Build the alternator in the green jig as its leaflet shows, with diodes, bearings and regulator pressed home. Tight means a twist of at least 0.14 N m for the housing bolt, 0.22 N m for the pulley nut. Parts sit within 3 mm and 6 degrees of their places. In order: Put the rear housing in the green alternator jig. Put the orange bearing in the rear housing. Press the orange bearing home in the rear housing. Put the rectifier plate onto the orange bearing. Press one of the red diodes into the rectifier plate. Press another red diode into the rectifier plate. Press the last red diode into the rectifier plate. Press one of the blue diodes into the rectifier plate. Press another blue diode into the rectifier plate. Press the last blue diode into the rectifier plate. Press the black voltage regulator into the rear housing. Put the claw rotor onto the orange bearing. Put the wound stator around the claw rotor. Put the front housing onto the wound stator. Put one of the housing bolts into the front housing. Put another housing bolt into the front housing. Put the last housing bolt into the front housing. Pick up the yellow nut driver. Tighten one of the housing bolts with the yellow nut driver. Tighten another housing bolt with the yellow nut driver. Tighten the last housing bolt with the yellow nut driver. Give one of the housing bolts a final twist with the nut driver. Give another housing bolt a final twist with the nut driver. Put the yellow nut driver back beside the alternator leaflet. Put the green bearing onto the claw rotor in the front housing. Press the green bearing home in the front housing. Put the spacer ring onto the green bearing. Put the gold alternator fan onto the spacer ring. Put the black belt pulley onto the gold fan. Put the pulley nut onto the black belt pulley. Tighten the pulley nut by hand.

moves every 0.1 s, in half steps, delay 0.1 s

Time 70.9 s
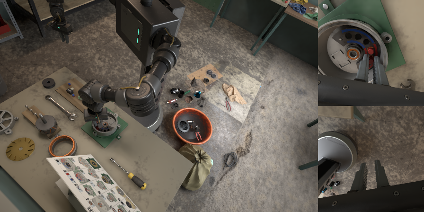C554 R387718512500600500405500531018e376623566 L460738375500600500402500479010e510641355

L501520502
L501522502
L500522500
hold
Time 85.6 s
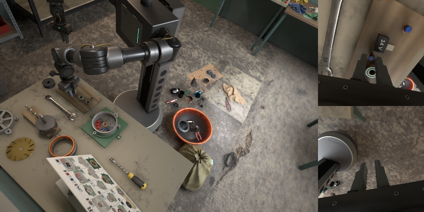C554 R387718512500600500405500531018e376623566 L416738422500600500544500590019e462638394

L500512500
hold
hold
L502500499500500500480
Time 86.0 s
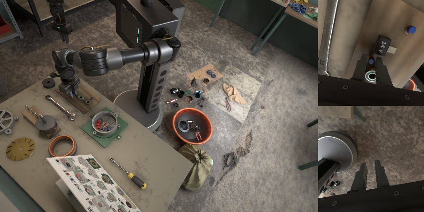C554 R387718512500600500405500531018e376623566 L416741422500600500544500590019e462639394

hold
L500500500
hold
hold
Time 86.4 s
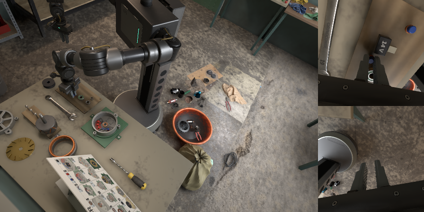C554 R387718512500600500405500531018e376623566 L416741422500600500544500590010e462639394

hold
L500488500
L502476499
L510470490500498500500
L520470480500494500500
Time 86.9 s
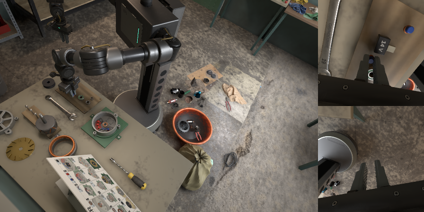C554 R387718512500600500405500531018e376623566 L417737421500600500544500590010e463636393

L537474463500488500500
L553480447500484500500
L568480430500480500500
L576480424502478499500
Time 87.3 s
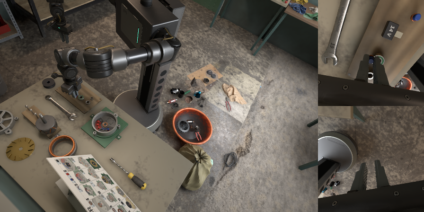C554 R387718512500600500405500531018e376623566 L425733413499600500536501593010e472632381

L580478419502476499500e580476429
L580476419499476498500
L581476421499478498500
L581478421500478500500
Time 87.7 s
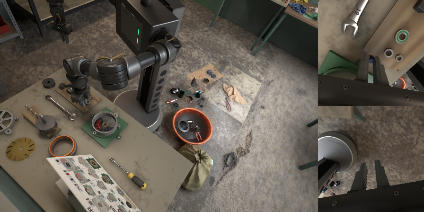C554 R387718512500600500405500531018e376623566 L441728396499600500519501598010e490628367

L580480419500476500500
L580478419500476500500
L578478423500478497500e594488463
L574478426500478497500e590486471
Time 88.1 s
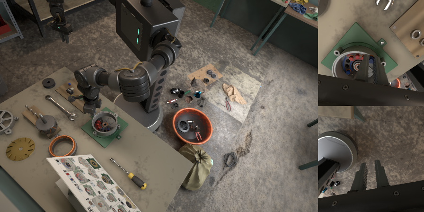C554 R387718512500600500405500531018e376623566 L458723380499600500503500600010e511626357

L561486438499482498500e576492479
L546498454500486500500e558502485
L527518473500492500500
L512534486500496500500
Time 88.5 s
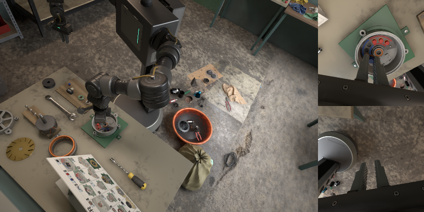C554 R387718512500600500405500531018e376623566 L470722368499600500491500600010e523626353

L502542496
L499540498
L500534500
L500524500
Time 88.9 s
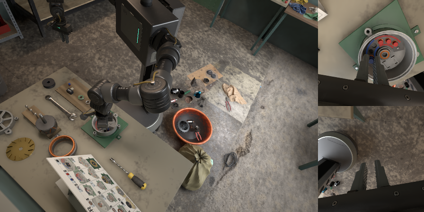C554 R387718512500600500405500531018e376623566 L470731367500600500490500599010e522631352

L501514502e502520496
L501508502e500524497
L500504500
hold
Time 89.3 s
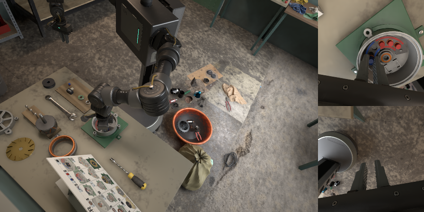C554 R387718512500600500405500531018e376623566 L471733367500600500490500600010e522635352

hold
hold
L500504500
L500510500
L503514500
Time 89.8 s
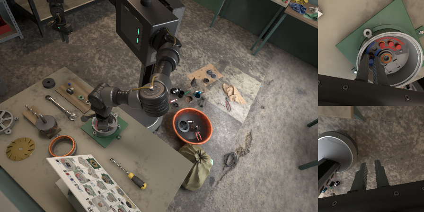C554 R387718512500600500405500531018e376623566 L470734367500600500490500600010e522635352

L503516500
L503516500
L500514500
L500514500
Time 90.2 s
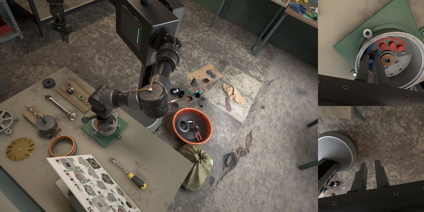C554 R387718512500600500405500531018e376623566 L471737367500600500490500599010e522637352

L500516500
L500518500
L500522500
L500524500
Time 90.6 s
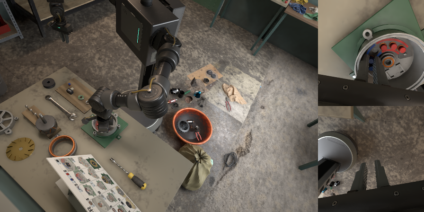C554 R387718512500600500405500531018e376623566 L471738367499600500490500599011e521639352

L500522500
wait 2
L500518500
L500514500
L500510500
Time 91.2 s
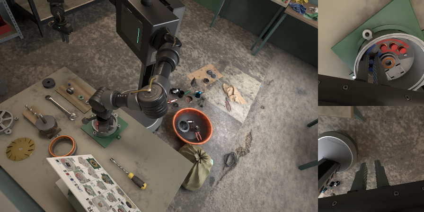C554 R387718512500600500405500531018e376623566 L471739367499600500490500599010e521639352

L500506500500500500510
L500504500500500500506
hold
hold
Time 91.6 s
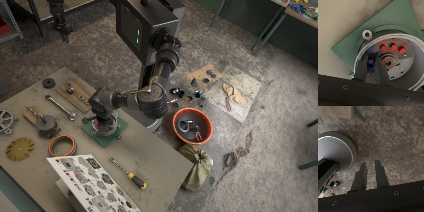C554 R387718512500600500405500531018e376623566 L471739367499600499490501599017e521639352

L503502500
L503494500
L503478500
L500454500
L498440504500500500503
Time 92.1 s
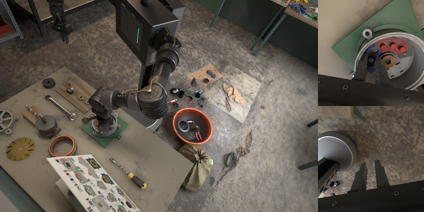C554 R387718512500600500405500531018e376623566 L471736367499600500490500599016e523636352

L487446517
L472464530e469470512
L455486550
L440498567
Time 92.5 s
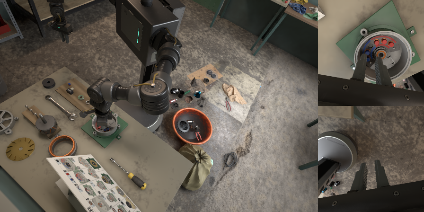C554 R387718512500600500405500531018e376623566 L467726371499600499490501599019e517630354

L429504582
L424504586
L423504588500502500500
L425506587e403502554
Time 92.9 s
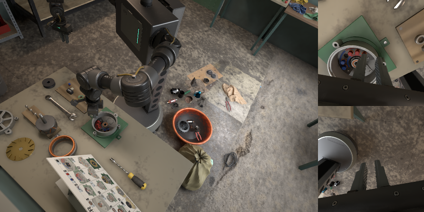C554 R387718512500600500405500531018e376623566 L452727388500600499490501600019e497631362

L425506587
L425506587500502500500
L425504587
L424504586
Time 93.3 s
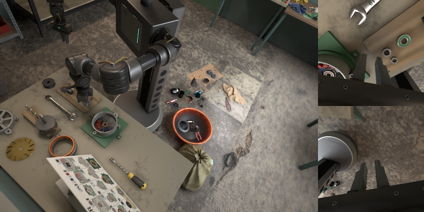C554 R387718512500600500405500531018e376623566 L435728408500600499492501600019e478633375

L425504587
L425506587501502502500
L425504587e433508591
L425504584e440504594
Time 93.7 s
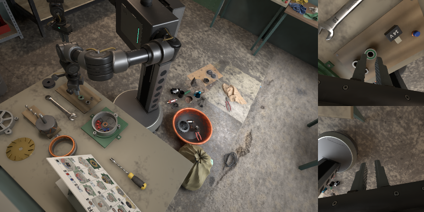C554 R387718512500600500405500531018e376623566 L421729424500600500492500600019e463635392

L432504580
L442504567
L458502548500502500500
L474502529
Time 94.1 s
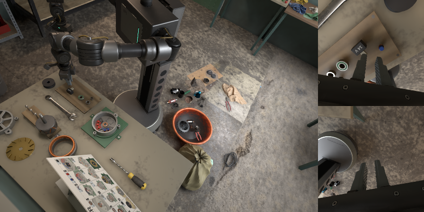C554 R387718512500600500405500531018e376623566 L408730439500600500492500600019e454637409

L489500513
hold
hold
hold
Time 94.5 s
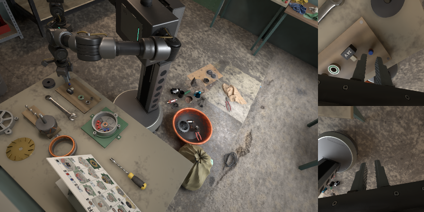C554 R387718512500600500405500531018e376623566 L406730442500600500493500600019e453637412

hold
L500506500
L500514500
L502522499
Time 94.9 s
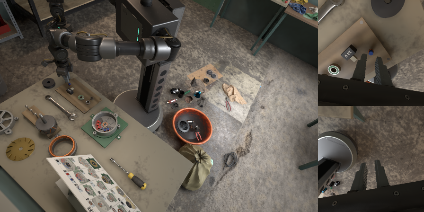C554 R387718512500600500405500531018e376623566 L405731442500600500493500600019e453638412

L502528499501500502500
L502528499
L500524500
L500522500
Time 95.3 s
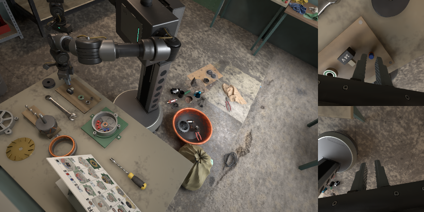C554 R387718512500600500405500531018e376623566 L406737442500600500493500600019e453642411

L500522500
L500518500
L500512500
hold
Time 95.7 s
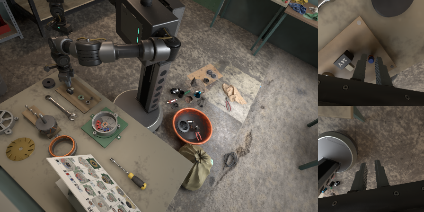C554 R387718512500600500405500531018e376623566 L405741442500600500493500600019e453645412

hold
L500500500500500500480
hold
hold
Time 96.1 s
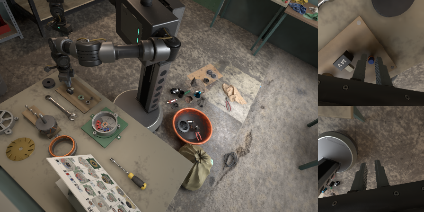C554 R387718512500600500405500531018e376623566 L405741442500600500493500600011e453645412

hold
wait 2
L502488499
L502474499
L502456499
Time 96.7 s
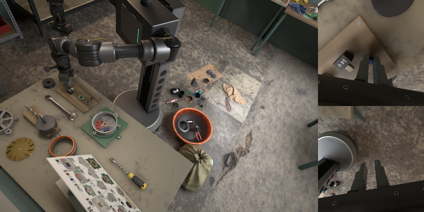C554 R387718512500600500405500531018e376623566 L405739442499600500493500600010e453643411

L505444496
L514448485500502500500
L526462468500506500500
L541480448500510500500
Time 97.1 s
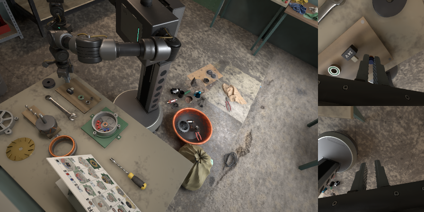C554 R387718512500600500405500531018e376623566 L407729440499600500494500600010e456636406

L555490433502512499500
L565496420502514499500
L569496415500514500500
L572496412499514498500
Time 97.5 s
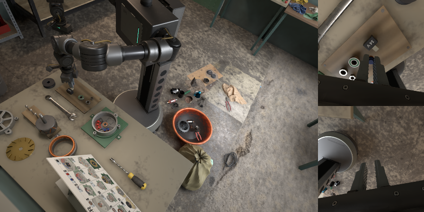C554 R387718512500600500405500531018e376623566 L419727425499600501503500600010e466633389

L572496415499516498500e566482424
L572496415499516498500e571480428
L571494414500516500500e576482432
L571494411500514500500
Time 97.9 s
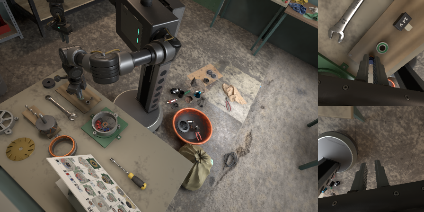C554 R387718512500600500405500531018e376623566 L434726408499600500514500599010e481629374

L571496414500514500500
L571496414500514500500
L571496414499516498500
L571494414499516498500
